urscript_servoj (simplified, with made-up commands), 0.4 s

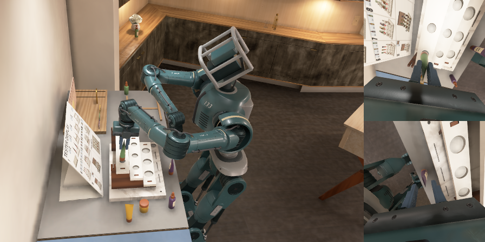R joints 99 1 -103 117 93 -75 32, 256 59 112, 0 1 -100, 99 -14 0, 36. L joints 107 30 -99 94 99 -86 -28, 494 114 216, 9 1 -100, -100 0 -9, 15. Torso joints 439. Base. Camera 526 1268 1188, -19 -79 -58, -98 17 10
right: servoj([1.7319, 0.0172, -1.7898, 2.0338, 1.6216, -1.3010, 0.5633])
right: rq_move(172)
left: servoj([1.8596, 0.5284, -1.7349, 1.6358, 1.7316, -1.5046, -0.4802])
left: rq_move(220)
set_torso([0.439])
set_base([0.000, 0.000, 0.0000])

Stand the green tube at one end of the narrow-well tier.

right: servoj([1.7322, 0.0175, -1.7898, 2.0341, 1.6217, -1.3012, 0.5650])
left: servoj([1.8367, 0.5365, -1.7385, 1.6509, 1.7176, -1.4840, -0.4858])
left: rq_move(255)
set_base([0.000, 0.000, -0.0002])
